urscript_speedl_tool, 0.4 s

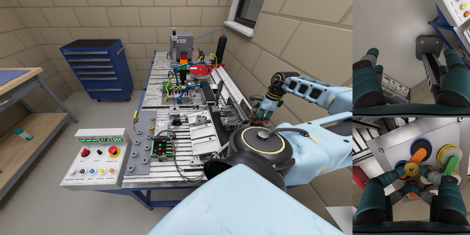R 446 461 446, 0 100 0, 29 0 96, 17, tips 18 -16 130, 19 18 131, -19 5 126, -19 -5 126. L -445 266 -68, 0 100 0, 70 0 72, 112, tips 19 66 131, 19 -66 131, -19 -66 131, -19 66 131. Base. Head -46 46. Camera 571, 0 72 70, 100 0 0

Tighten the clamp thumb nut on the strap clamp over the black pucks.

speedl(in_tool([0.013, -0.034, 0.001, 0.01, 0.00, 1.70]), a=5) # right
rq_move(250) # right
set_thumb([0.000, 0.000, 0.000]) # right
set_index([0.000, 0.000, 0.000]) # right
set_middle([0.000, 0.001, 0.002]) # right
set_ring([0.000, 0.000, 0.000]) # right
speedl(in_tool([0.000, 0.000, 0.000, 0.00, 0.00, 0.00]), a=5) # left
rq_move(0) # left
set_thumb([0.000, 0.000, 0.000]) # left
set_index([0.000, 0.000, 0.000]) # left
set_middle([0.000, 0.000, 0.000]) # left
set_ring([0.000, 0.000, 0.000]) # left
set_base([0.000, 0.000, 0.000])
set_head([0.00, 0.00])
